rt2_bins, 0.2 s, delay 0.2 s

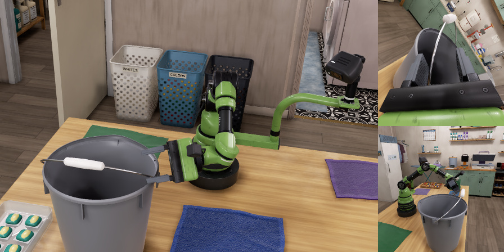R 457 -100 317, 38 -92 -12, -47 -30 83, 52. Camera 1372 126 959, -86 -13 -49, -18 98 5

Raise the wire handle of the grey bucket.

0 125 118 136 160 101 117 137
